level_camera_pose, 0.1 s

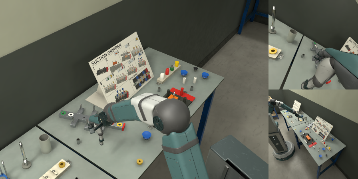R -118 965 891, -1 100 -5, -53 4 85, 77, tips 15 1 124, 21 92 125, 4 92 125. Base. Camera 1906, 3 62 78, 100 -5 0
R471741473499600495447504585077t500500500i500500500m500500500 B500500500

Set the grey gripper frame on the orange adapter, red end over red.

R468743485497600497449502586077
